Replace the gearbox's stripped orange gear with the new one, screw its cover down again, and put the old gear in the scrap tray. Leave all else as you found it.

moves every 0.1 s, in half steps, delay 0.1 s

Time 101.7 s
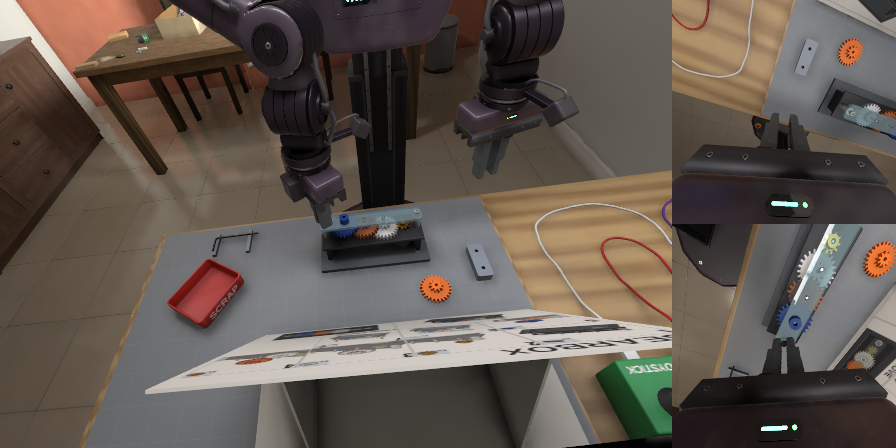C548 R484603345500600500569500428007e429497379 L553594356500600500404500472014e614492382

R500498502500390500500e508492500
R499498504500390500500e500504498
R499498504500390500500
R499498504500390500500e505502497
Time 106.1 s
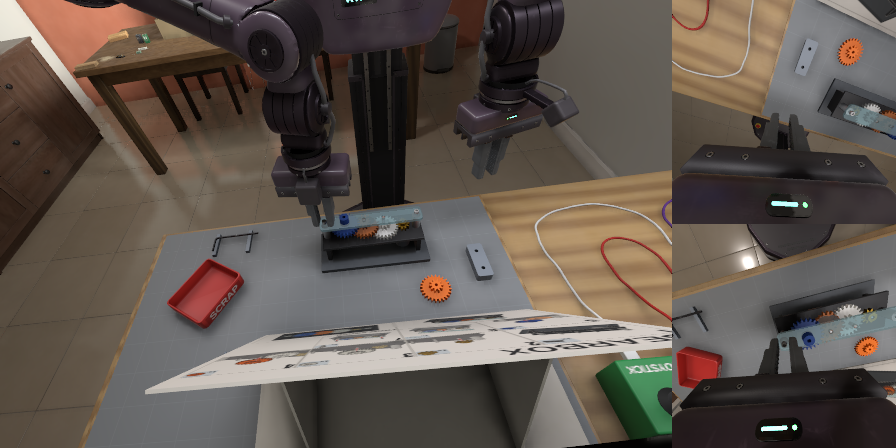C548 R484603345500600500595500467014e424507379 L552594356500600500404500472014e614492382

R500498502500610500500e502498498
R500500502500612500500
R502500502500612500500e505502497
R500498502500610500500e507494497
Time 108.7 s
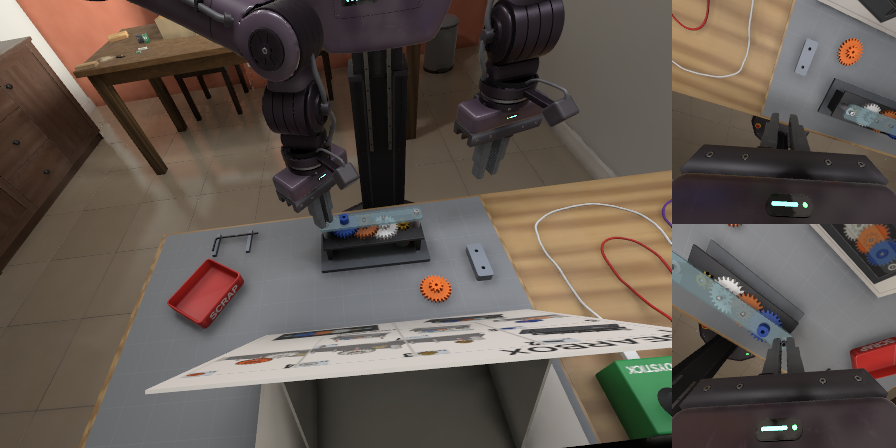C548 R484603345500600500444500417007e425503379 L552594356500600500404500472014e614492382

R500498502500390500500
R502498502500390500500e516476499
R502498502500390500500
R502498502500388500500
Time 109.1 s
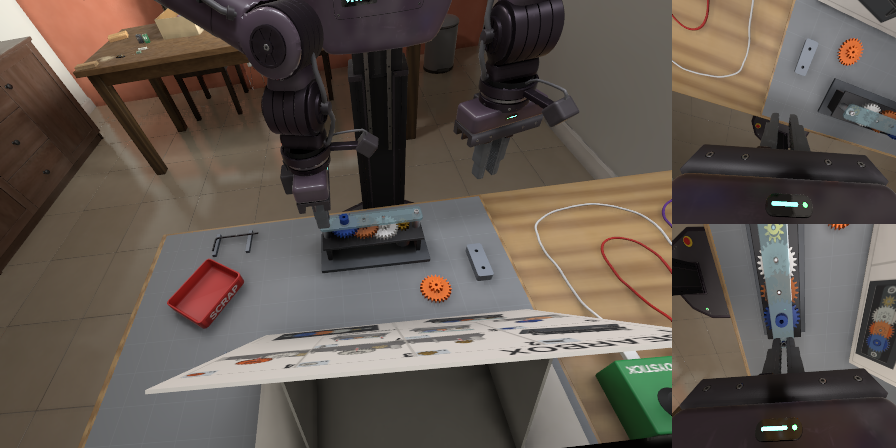C548 R484603345500600500524500403007e428498379 L552594356500600500404500472014e614492382

R502498502500390500500
R499498504500390500500e509494498
R499498504500390500500
R499498504500390500500e502500498
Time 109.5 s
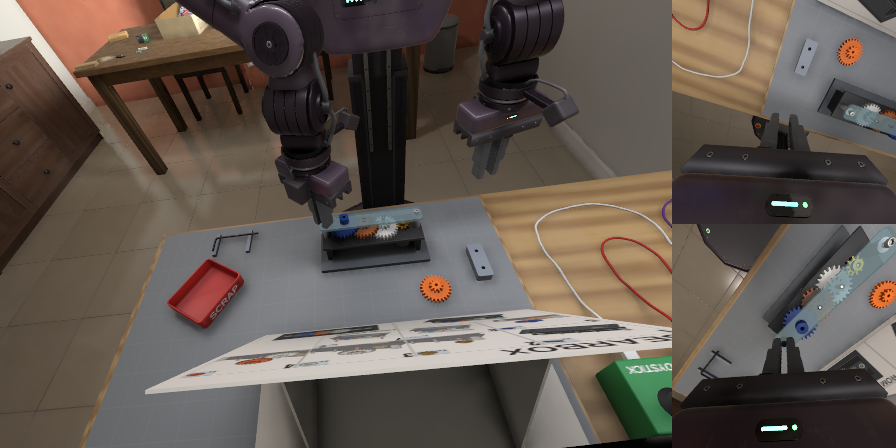C548 R484603345500600500588500453007e429495379 L553594356500600500404500472014e614492382

R499498504500390500500
R499498504500390500500e503506497
R499498504500390500500
R499498504500390500500e500506498
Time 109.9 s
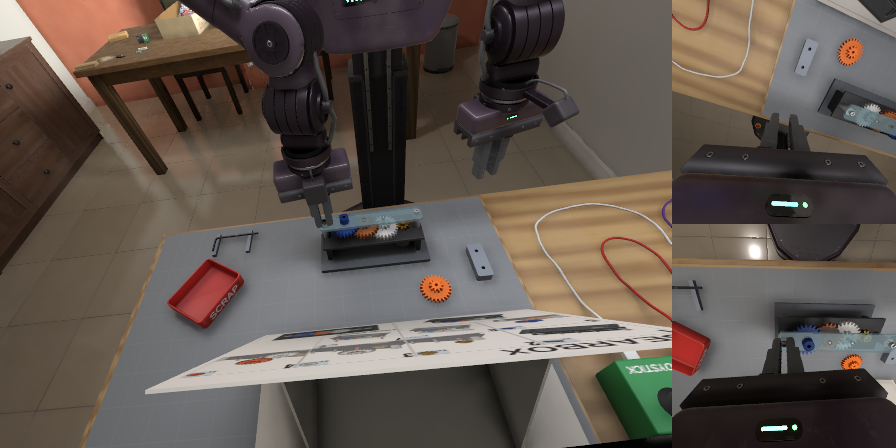C548 R484603345500600500594500534007e429495379 L553594356500600500404500472014e614492382

R499498504500390502500
R499498504502390500500e501508496
R500498502502390500500
R500500502500392500500e501508496
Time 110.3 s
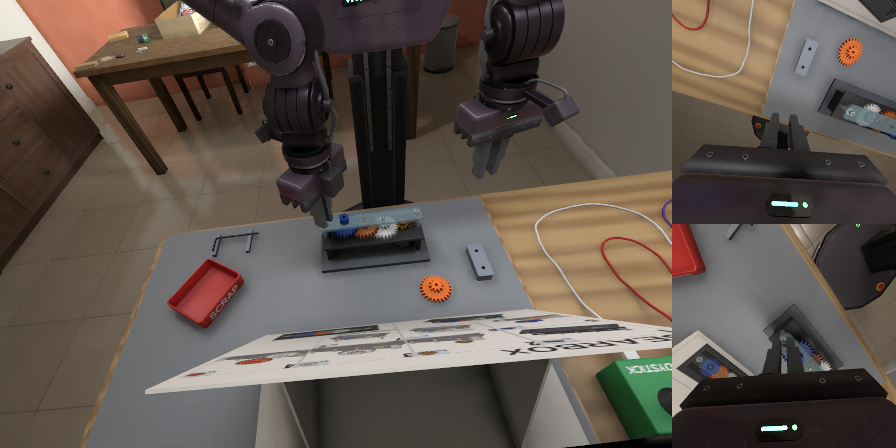C548 R484603345500600500537500593007e430495379 L553594356500600500404500472014e614492382

R500498502500390500500
R498500502500390500500e502502498
R500498502500390500500e504502499
R500498502500390500500
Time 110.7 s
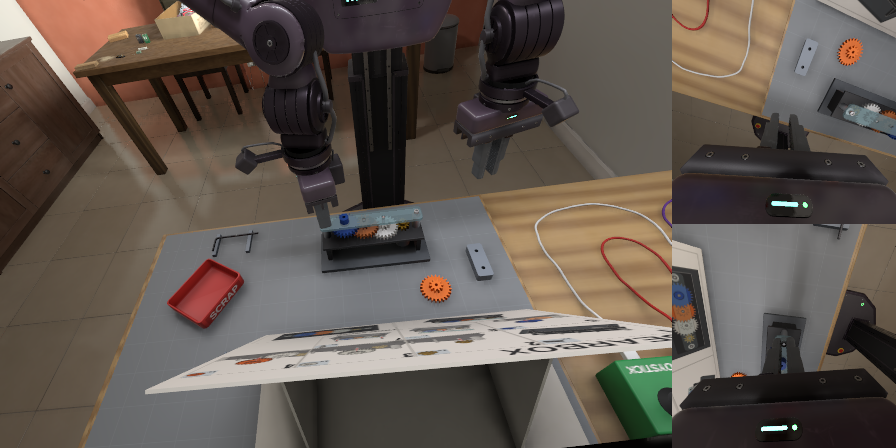C548 R484603345500600500456500590007e429495379 L553594356500600500404500472014e614492382

R500498502500396500500
R500500502500436500500
hold
R500498502500498500500
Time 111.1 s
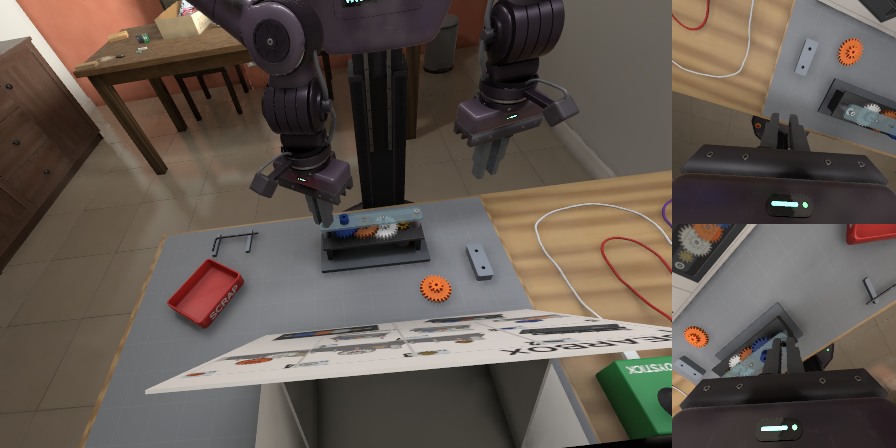C548 R484603345500600500413500550007e431492380 L553594356500600500404500472014e614492382

hold
R500498502500500500517
hold
hold
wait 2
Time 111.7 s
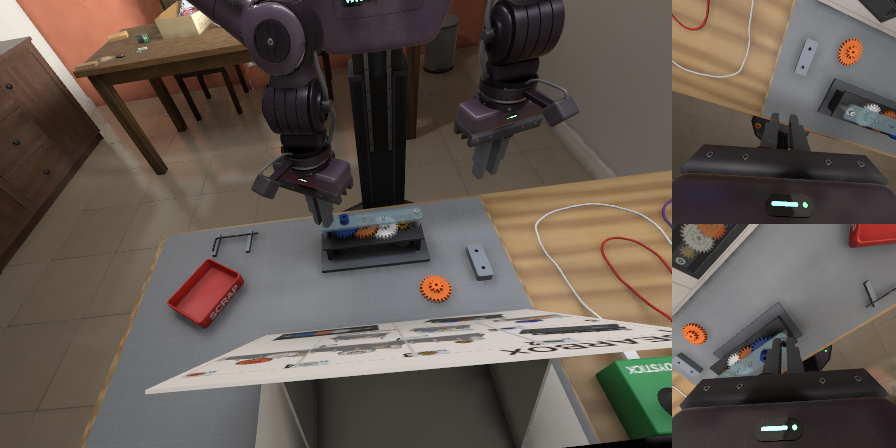C548 R484603345500600500413500550019e431492380 L553594356500600500404500472014e614492382

hold
R500498502500502500500
R497486503500510500500
R493472505500526500500
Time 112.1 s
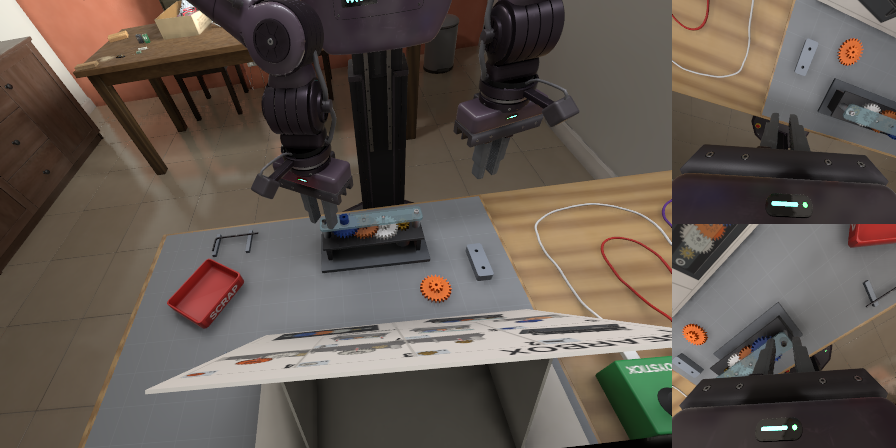C548 R484602345500600500415500552024e431492380 L553594356500600500404500472014e614492382

R480472506500558500500
R470482506500586500500 L496500501
R468490505500600500500 L478502495
R470492506500602500500 L457504489
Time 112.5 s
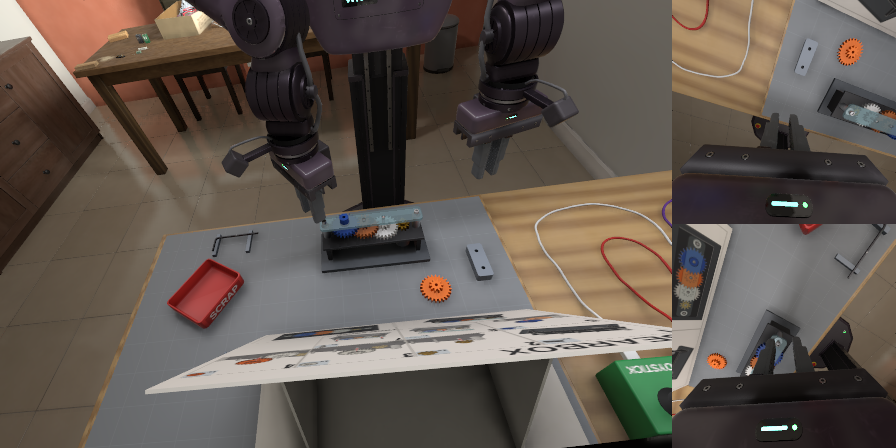C548 R479598346500600500457500590024e424494383 L551595355500600500404500472014e612492381

R472494506500602500500e476514509 L431506479
R474496507500602500500 L412508473
R476496505500602500500 L408510472
R476496505500602500500 L415510476
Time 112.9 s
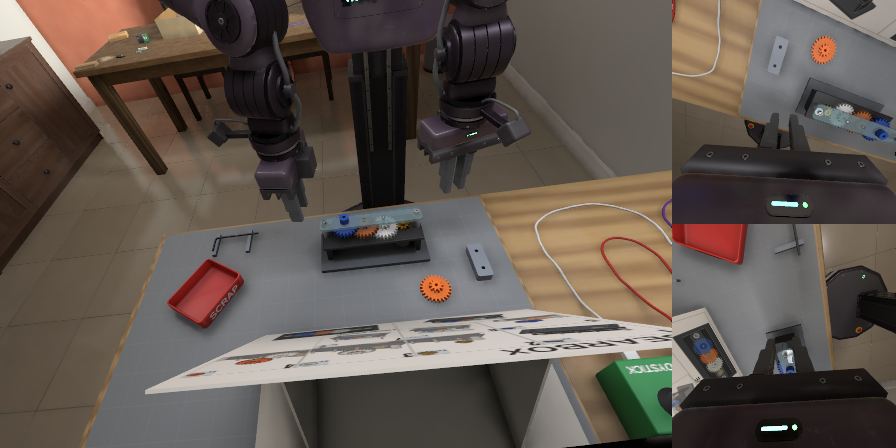C548 R473597347500600500533500594024e417497386 L533597350500600500404500472014e596493372

R478496506500602500500 L438506483
R480496506500602500500e484514509 L465502490
R480496508500602502500e486510509 L486500497
R480494506500602502500e484514509
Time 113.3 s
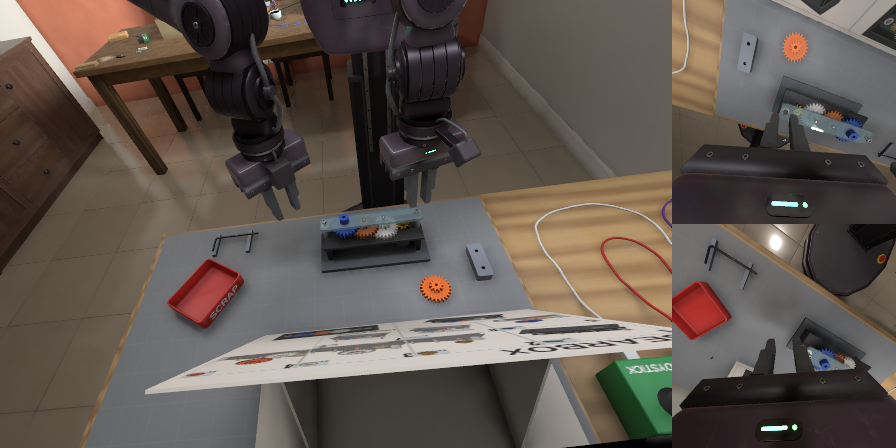C548 R468596347500600500590500544024e412501389 L524598347500600500404500472014e587495369

R482496506500602500500e484516509
R481496504500602500500e488508510
R478496506500602500500e492498510
R478496506500604500500e489498512
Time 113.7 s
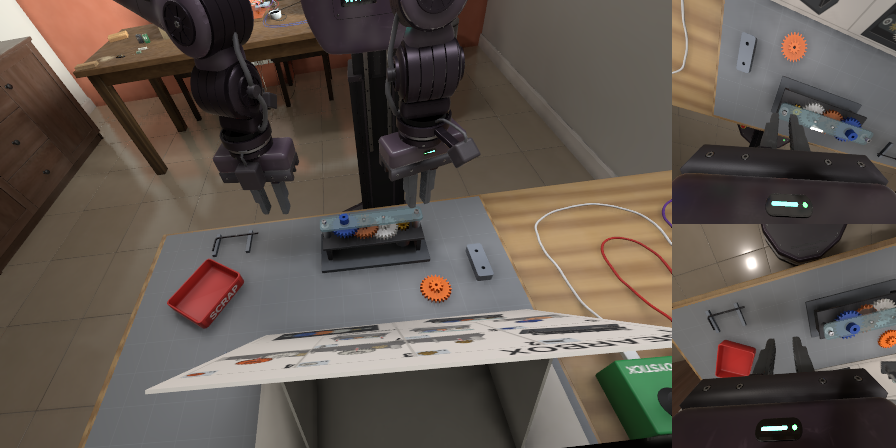C548 R463596348500600500595500468024e408502392 L524598347500600500404500472014e587495369

R478494506500602500500e487506512
R476496505500602500500e487508512
R476496505500602500500e491496512
R474494505500602500500e491494514
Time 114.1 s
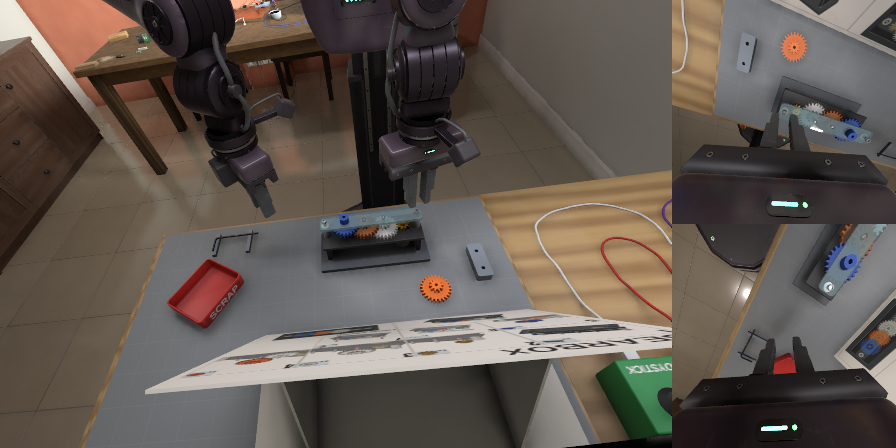C548 R458595349501600500545499411024e405502396 L524598347500600500404500472014e587495369

R472494506502602500500
R470494508502598500500
R474496507500578502500
R480496506500554502500
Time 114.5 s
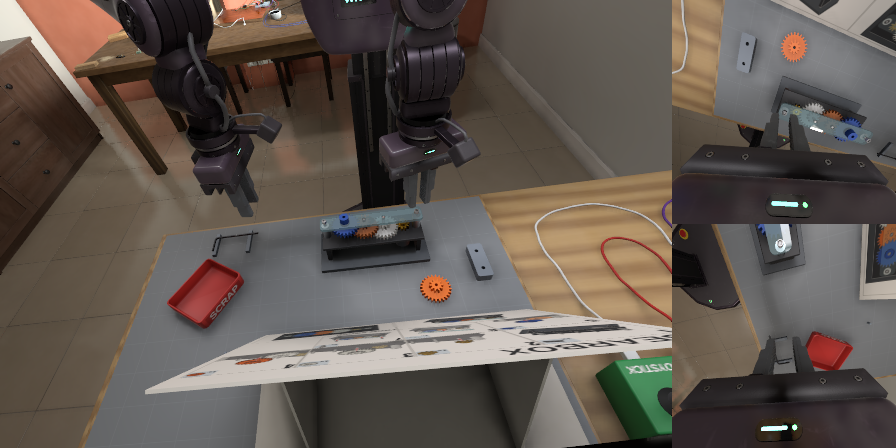C548 R451594350500600500477500403024e401505400 L524598347500600500404500472014e587495369

R491498504500528500500
hold
hold
hold
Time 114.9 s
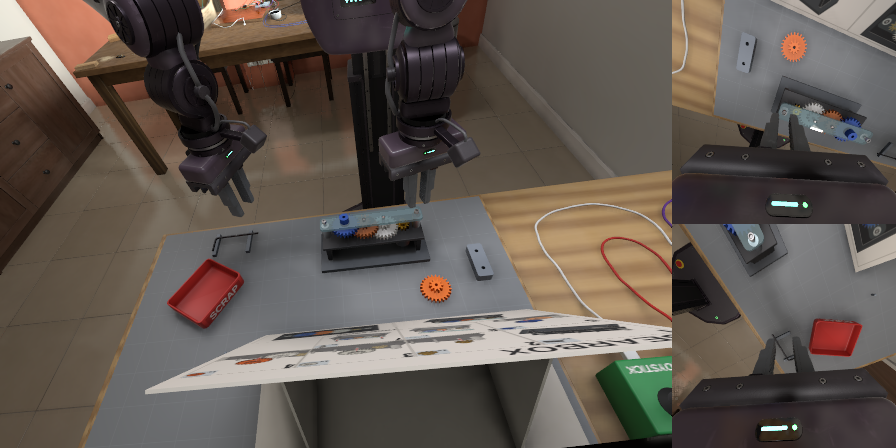C548 R450594350500600500465500406024e400505401 L524598347500600500404500472014e587495369

hold
hold
R503496503 L503498503
R505496503
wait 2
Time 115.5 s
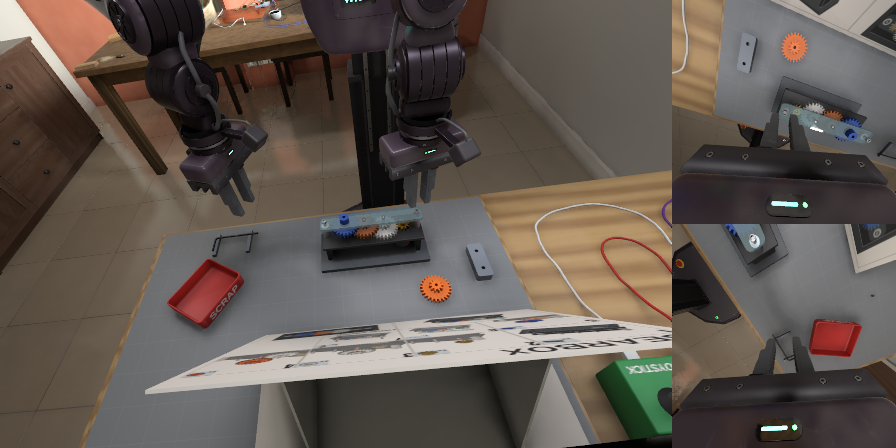C548 R450594350500600500465500406024e400505401 L524598347500600500404500472014e588495369

hold
L502514502
L500528502
L500530502
